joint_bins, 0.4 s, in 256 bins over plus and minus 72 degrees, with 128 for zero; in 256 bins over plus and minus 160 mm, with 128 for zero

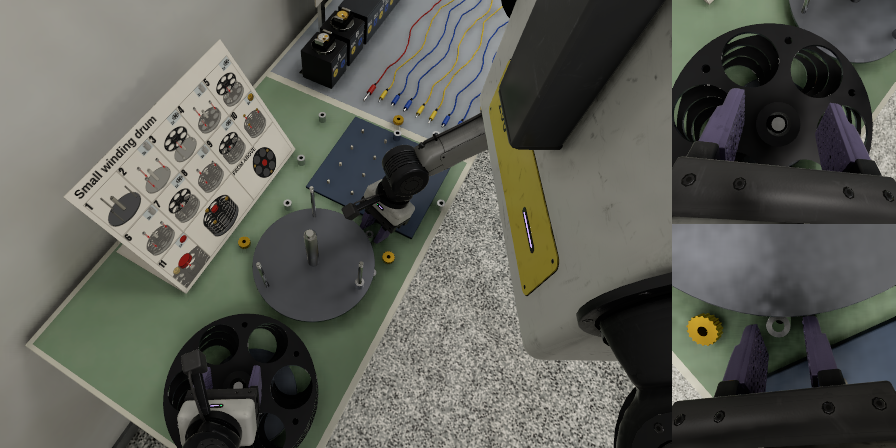R joints -37 17 -13 108 16 -50 151, 171 -213 21, 26 23 -94, 67 -75 0, 34. L joints 18 39 -48 100 77 -54 121, 407 126 174, 4 -71 -71, -100 -4 -1, 64. Torso joints 563. Base. Camera 243 225 880, 1 -46 -89, -100 -1 -1

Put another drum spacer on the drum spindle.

129 127 129 127 128 128 127 92 128 128 128 128 128 128 128 174 129 128 128 128
